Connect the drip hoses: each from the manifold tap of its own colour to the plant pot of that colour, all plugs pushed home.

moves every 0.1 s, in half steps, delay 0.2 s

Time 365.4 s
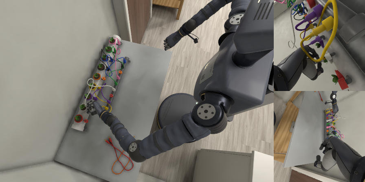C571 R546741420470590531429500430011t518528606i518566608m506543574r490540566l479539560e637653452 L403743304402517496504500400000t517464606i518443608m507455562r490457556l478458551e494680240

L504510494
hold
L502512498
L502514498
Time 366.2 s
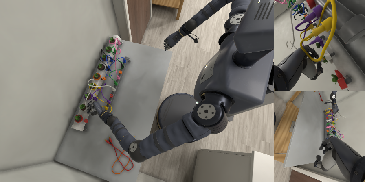C571 R546741420470590531429500430011t518528606i518566608m506543574r490540566l479539560e637653452 L403743304401517496504500400000t517464605i518443608m507455562r490457556l478458551e494680240

L502496496
L502492498
L502488502
L502488502
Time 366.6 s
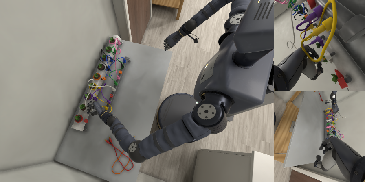C571 R546741420470590531429500430011t518528606i518566608m506543574r490540566l479539560e636653452 L404743303402518496504500400000t518464606i518443608m507455562r490457556l478458551e494679239

hold
hold
hold
hold
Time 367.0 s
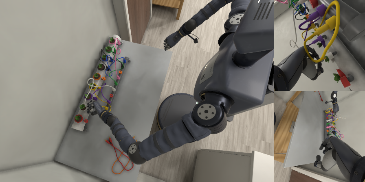C571 R546741420470590531429500430011t518528606i518566608m506543574r490540566l479539560e637653452 L404741304402517496504500400000t518464606i518443608m507455562r490457556l478458551e494678239

hold
L500498500
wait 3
L502504498
L502508498
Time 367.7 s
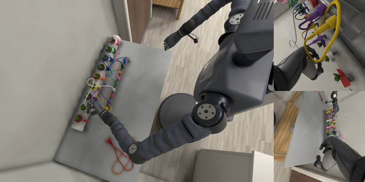C571 R546741420470590531429500430011t518528606i518566608m506543574r490540566l479539560e637653452 L404741304402517496504500400000t518464606i518443608m507455562r490457556l478458551e494678239

L502512500
L502510500
L504508502
L504504502
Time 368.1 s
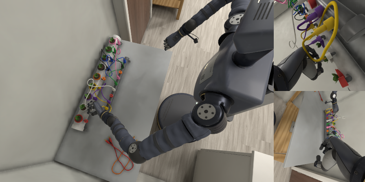C571 R546741420470590531429500430011t518528606i518566608m506543574r490540566l479539560e637653452 L404743303402517496504500400000t518464606i518443608m507455562r490457556l478458551e494679239

L504502500
L504502496
L504504498
L506504500
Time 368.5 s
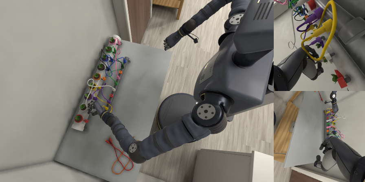C571 R546741420470590531429500430011t518528606i518566608m506543574r490540566l479539560e637653452 L405744303402517496504500400000t518464606i518443608m507455562r490457556l478458551e494679239

L506504498
L504506494
L502508496
L500508498
